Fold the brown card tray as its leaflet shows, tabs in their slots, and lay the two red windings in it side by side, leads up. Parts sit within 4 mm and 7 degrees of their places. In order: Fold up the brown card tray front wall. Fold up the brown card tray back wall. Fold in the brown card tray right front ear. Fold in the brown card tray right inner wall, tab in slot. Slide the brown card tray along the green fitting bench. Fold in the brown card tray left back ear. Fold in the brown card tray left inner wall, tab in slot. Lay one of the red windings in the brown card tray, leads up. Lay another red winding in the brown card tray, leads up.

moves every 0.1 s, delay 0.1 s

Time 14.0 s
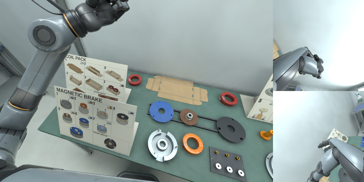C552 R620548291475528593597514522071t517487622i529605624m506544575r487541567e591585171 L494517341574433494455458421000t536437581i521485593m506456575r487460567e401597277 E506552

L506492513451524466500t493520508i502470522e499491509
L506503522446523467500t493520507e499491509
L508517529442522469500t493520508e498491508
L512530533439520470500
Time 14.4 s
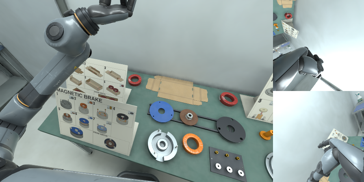C552 R620548291475528593597514522071t517487622i529605624m506544575r487541567e591585171 L496515349537415537413455483000t536437581i521485593m506456575r487460567e400593281 E506552

L515543534438516473500t494519506
L517555531437513476500t494519507i502469523
L517565524438510478500t493519508i502468523e497489506
L516572517438506481500t494519507i502467524e498492505
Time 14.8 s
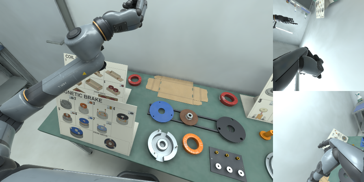C552 R620548291475528593597514522071t517487622i529605624m506544575r487541567e591585171 L503537365526466590404501528000t536437581i521485593m506456575r487460567e399588284 E506552

L515576508440502484500t491521508e497490505
L513575500444499487500t491521506i502466524e496488505
L509573493448497490500e496488504
L505567488452495493500t491521507e496489504
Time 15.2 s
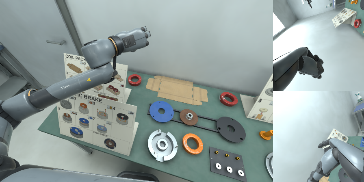C552 R620548291475528593597514522071t517487622i529605624m506544575r487541567e591585171 L509573368529541587410543510000t536438581i521485593m506456575r487460567e399585286 E506552

L502560484458493495500t492520506i502472521e497490504
L500551482464493497500i502472522e497491503
L499543482469493498500t491521507e498492503
L498533484476494499500i502470523e499494502
